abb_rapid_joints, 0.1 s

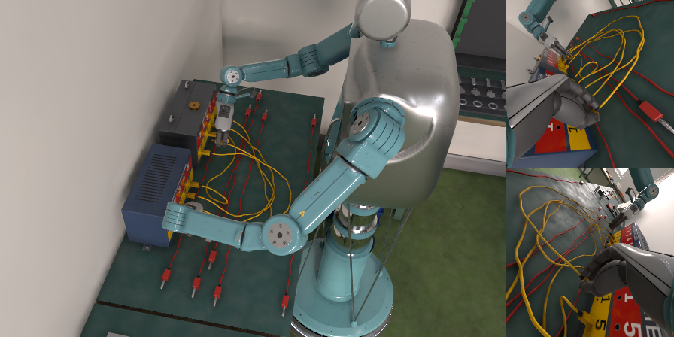R joints 38 21 -39 74 68 -70 -72, 484 -115 840, 12 0 -99, -2 100 0, 7, tips 16 36 124, 24 58 125, 6 58 126. L joints 39 35 -37 65 84 -72 -91, 488 260 833, 12 -1 -99, 3 100 0, 7, tips 15 -35 124, 24 -56 126, 6 -58 125. Torso joints 385. Base. Camera 181 1093 2048, 11 -67 -73, -98 -19 3
T_ROB_R: MoveAbsJ [37.5,21.3,-39.1,73.6,67.7,-69.7,-72.0], vmax, fine, tool0;
T_ROB_R: g_MoveTo 6.8;
T_ROB_R: Set_thumb [15.5,36.3,124.2];
T_ROB_R: Set_index [23.7,57.7,125.2];
T_ROB_R: Set_middle [5.9,58.4,125.5];
T_ROB_L: MoveAbsJ [38.7,35.1,-36.9,64.6,84.0,-72.2,-90.9], vmax, fine, tool0;
T_ROB_L: g_MoveTo 6.7;
T_ROB_L: Set_thumb [15.1,-35.4,124.1];
T_ROB_L: Set_index [24.0,-56.2,125.5];
T_ROB_L: Set_middle [5.8,-58.1,125.3];
Set_torso [384.9];
Set_base [0.0,0.0,0.0];

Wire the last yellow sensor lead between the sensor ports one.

T_ROB_R: MoveAbsJ [41.5,18.1,-39.9,63.1,70.7,-70.9,-82.1], vmax, fine, tool0;
T_ROB_R: g_MoveTo 0.0;
T_ROB_R: Set_thumb [16.9,49.4,120.1];
T_ROB_R: Set_index [22.6,51.8,123.3];
T_ROB_R: Set_middle [5.5,51.7,122.5];
T_ROB_L: MoveAbsJ [42.4,31.9,-38.3,56.5,84.1,-74.8,-98.3], vmax, fine, tool0;
T_ROB_L: g_MoveTo 0.0;
T_ROB_L: Set_thumb [16.0,-48.0,119.9];
T_ROB_L: Set_index [22.6,-49.4,123.2];
T_ROB_L: Set_middle [5.5,-52.0,122.8];
Set_base [0.2,0.0,0.0];
